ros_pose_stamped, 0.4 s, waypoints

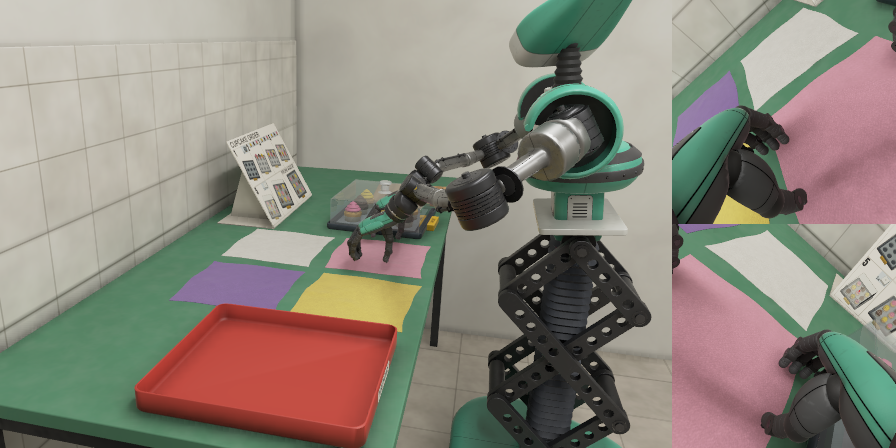R 466 -93 34, 3 7 -100, 100 9 4, 57, tips 15 11 124, 21 83 125, 4 83 125, -12 84 121, -27 85 109. L 467 106 39, 3 -7 -100, -100 8 -3, 56, tips 15 -11 124, 21 -82 126, 4 -83 125, -12 -84 122, -28 -86 109. Base. Camera 205 1543 585, 23 -92 -30, -97 -25 2
right_pose: {position: {x: 0.4660, y: -0.0933, z: 0.0339}, orientation: {x: -0.674, y: -0.738, z: -0.034, w: 0.011}}
right_gripper: {position: 0.0567}
right_thumb: {thumb_x: 0.0151, thumb_y: 0.0114, thumb_z: 0.1243}
right_index: {index_x: 0.0212, index_y: 0.0828, index_z: 0.1254}
right_middle: {middle_x: 0.0038, middle_y: 0.0835, middle_z: 0.1253}
right_ring: {ring_x: -0.0124, ring_y: 0.0839, ring_z: 0.1215}
right_little: {little_x: -0.0273, little_y: 0.0852, little_z: 0.1091}
left_pose: {position: {x: 0.4674, y: 0.1062, z: 0.0387}, orientation: {x: 0.677, y: -0.735, z: 0.034, w: 0.014}}
left_gripper: {position: 0.0564}
left_thumb: {thumb_x: 0.0151, thumb_y: -0.0111, thumb_z: 0.1245}
left_index: {index_x: 0.0209, index_y: -0.0823, index_z: 0.1256}
left_middle: {middle_x: 0.0041, middle_y: -0.0828, middle_z: 0.1254}
left_ring: {ring_x: -0.0124, ring_y: -0.0835, ring_z: 0.1216}
left_little: {little_x: -0.0276, little_y: -0.0857, little_z: 0.1090}
base: {forward: 0.0000, left: 0.0000, turn_left: 0.000}

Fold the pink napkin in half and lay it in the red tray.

right_pose: {position: {x: 0.4657, y: -0.0930, z: 0.0120}, orientation: {x: -0.674, y: -0.738, z: -0.035, w: 0.011}}
right_gripper: {position: 0.0575}
right_thumb: {thumb_x: 0.0148, thumb_y: 0.0113, thumb_z: 0.1242}
right_index: {index_x: 0.0212, index_y: 0.0830, index_z: 0.1255}
right_middle: {middle_x: 0.0042, middle_y: 0.0841, middle_z: 0.1253}
right_ring: {ring_x: -0.0125, ring_y: 0.0837, ring_z: 0.1215}
right_little: {little_x: -0.0273, little_y: 0.0859, little_z: 0.1093}
left_pose: {position: {x: 0.4668, y: 0.1062, z: 0.0163}, orientation: {x: 0.678, y: -0.735, z: 0.034, w: 0.014}}
left_gripper: {position: 0.0565}
left_thumb: {thumb_x: 0.0152, thumb_y: -0.0108, thumb_z: 0.1245}
left_middle: {middle_x: 0.0041, middle_y: -0.0826, middle_z: 0.1253}
left_ring: {ring_x: -0.0124, ring_y: -0.0840, ring_z: 0.1216}
left_little: {little_x: -0.0280, little_y: -0.0853, little_z: 0.1088}
base: {forward: 0.0000, left: -0.0002, turn_left: 0.000}
